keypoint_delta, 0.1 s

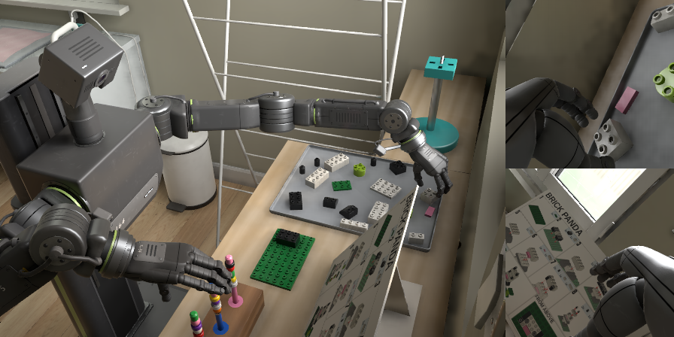R -128 568 460, 34 94 1, 94 -34 3, 81, tips 13 -10 103, 18 89 104, 3 90 105, -11 90 102, -24 88 86. L 374 812 926, 19 98 7, -64 7 76, 42, tips 13 -12 104, 20 -66 105, 5 -66 105, -8 -34 55, -18 -33 50. Base. Camera 854, -5 61 79, 100 8 0

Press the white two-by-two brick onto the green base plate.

R500500500 L500500499503500497497501504t500500500i500499500m500500500r500500500l500500500 B500500500
